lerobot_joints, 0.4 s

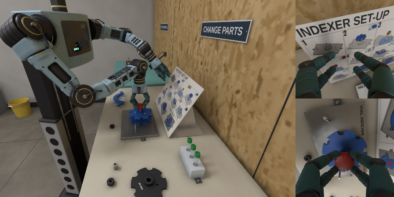R joints 26 -3 -49 89 19 -108 44, 395 36 972, 0 1 -100, 99 15 0, 19, tips 19 -18 130, 19 18 130, -19 19 130, -19 -19 130. L joints 66 68 -85 123 -145 61 -21, 523 250 1081, 64 0 -76, 0 -100 0, 39, tips 19 27 131, 19 -28 131, -19 -27 131, -19 28 131. Torso joints 870. Base. Camera 572 -699 1378, -16 88 -44, 98 17 -1
{"right_j1.pos": 26.3, "right_j2.pos": -3.4, "right_j3.pos": -49.3, "right_j4.pos": 89.1, "right_j5.pos": 18.9, "right_j6.pos": -108.2, "right_j7.pos": 44.4, "right_grip.pos": 17, "right_thumb_x.pos": 18.6, "right_thumb_y.pos": -17.7, "right_thumb_z.pos": 130.2, "right_index_x.pos": 18.6, "right_index_y.pos": 17.6, "right_index_z.pos": 130.2, "right_middle_x.pos": -18.6, "right_middle_y.pos": 18.9, "right_middle_z.pos": 130.3, "right_ring_x.pos": -18.6, "right_ring_y.pos": -18.9, "right_ring_z.pos": 130.4, "left_j1.pos": 66.3, "left_j2.pos": 68.2, "left_j3.pos": -85.1, "left_j4.pos": 123.0, "left_j5.pos": -144.6, "left_j6.pos": 61.1, "left_j7.pos": -21.1, "left_grip.pos": 34, "left_thumb_x.pos": 18.6, "left_thumb_y.pos": 27.2, "left_thumb_z.pos": 130.5, "left_index_x.pos": 18.6, "left_index_y.pos": -27.5, "left_index_z.pos": 131.0, "left_middle_x.pos": -18.6, "left_middle_y.pos": -27.4, "left_middle_z.pos": 130.9, "left_ring_x.pos": -18.6, "left_ring_y.pos": 27.5, "left_ring_z.pos": 131.3, "t1.pos": 869.6, "forward.pos": 0.0, "left.pos": 0.0, "turn_left.pos": 0.0}

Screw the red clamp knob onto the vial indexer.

{"right_j1.pos": 20.3, "right_j2.pos": -9.0, "right_j3.pos": -42.4, "right_j4.pos": 88.9, "right_j5.pos": 7.9, "right_j6.pos": -109.1, "right_j7.pos": 99.1, "right_grip.pos": 4, "right_thumb_x.pos": 17.8, "right_thumb_y.pos": -5.8, "right_thumb_z.pos": 126.1, "right_index_x.pos": 19.6, "right_index_y.pos": -2.8, "right_index_z.pos": 121.6, "right_middle_x.pos": -17.6, "right_middle_y.pos": -1.7, "right_middle_z.pos": 121.6, "right_ring_x.pos": -17.6, "right_ring_y.pos": 2.8, "right_ring_z.pos": 121.4, "left_j1.pos": 66.2, "left_j2.pos": 68.1, "left_j3.pos": -85.1, "left_j4.pos": 122.8, "left_j5.pos": -144.6, "left_j6.pos": 61.0, "left_j7.pos": -21.1, "left_grip.pos": 34, "left_thumb_x.pos": 18.6, "left_thumb_y.pos": 27.0, "left_thumb_z.pos": 130.5, "left_index_x.pos": 18.6, "left_index_y.pos": -27.3, "left_index_z.pos": 130.9, "left_middle_x.pos": -18.6, "left_middle_y.pos": -27.9, "left_middle_z.pos": 131.5, "left_ring_x.pos": -18.6, "left_ring_y.pos": 27.8, "left_ring_z.pos": 131.3, "t1.pos": 870.1, "forward.pos": 0.0, "left.pos": -0.1, "turn_left.pos": 0.0}
